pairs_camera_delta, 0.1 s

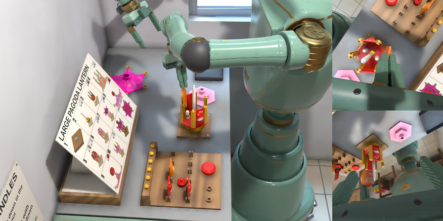R -58 -280 1613, 51 76 40, 48 -64 60, 110. L 60 -92 1494, 16 90 40, -95 25 -18, 2. Base. Camera 1220, -5 -71 -70

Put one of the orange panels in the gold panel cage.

L: position x=-3 y=-19 z=+13 rotation rx=+1.0 ry=+11.0 rz=+11.0 grip=-2 | base forward=+0 left=+0 turn_left=+0.0
